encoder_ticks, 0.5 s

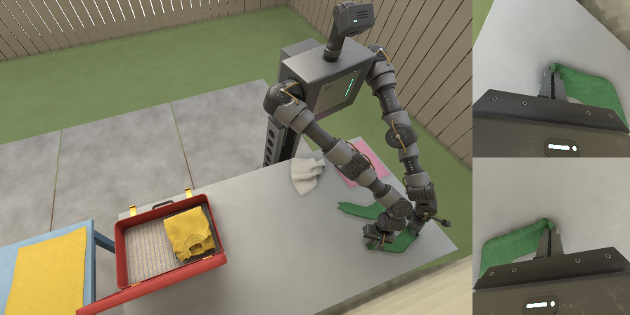R joints 73 -17 -146 19 -53 31 12, 655 -93 15, 9 -9 -99, -71 -71 0, 3. L joints 71 -13 -146 13 -41 23 -22, 724 127 16, 32 7 -94, 20 -98 0, 3. Torso joints 800. Base. Camera 626 -744 1146, -51 26 -82, 49 87 -3
2883,1859,388,2262,1450,2403,2181,3,2855,1899,381,2200,1581,2313,1796,3,800,0,0,2048

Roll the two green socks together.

2899,1877,451,2294,1425,2357,2149,2,2863,1904,419,2209,1555,2302,1766,1,800,0,0,2048
